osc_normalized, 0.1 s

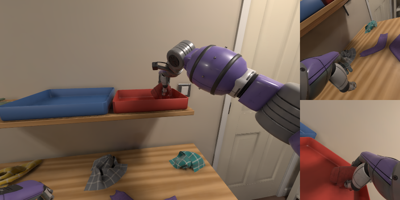R 729 -157 1238, 32 0 -95, 95 0 32, 14, tips 14 27 125, 21 56 126, 4 56 125, -12 50 122. L 425 245 982, 0 0 -100, -90 43 0, 32, tips 15 -23 124, 21 -70 125, 4 -70 125, -13 -70 121. Base. Head -9 17. Camera 176 -14 1368, 94 -14 -30, -15 -99 0

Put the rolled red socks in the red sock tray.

[-0.021, -0.002, -0.017, 0.001, 0.006, 0.001, 0.99, 0.000, 0.000, 0.000, 0.000, 0.000, 0.000, 0.000, 0.000, 0.000, 0.000, 0.000, 0.000, 0.000, 0.000, 0.000, 0.000, 0.000, 0.000, 0.34, 0.000, 0.000, 0.000, 0.000, 0.000, 0.000, 0.000, 0.000, 0.000, 0.000, 0.000, 0.000, 0.000, 0.000, 0.000, 0.000, 0.000]
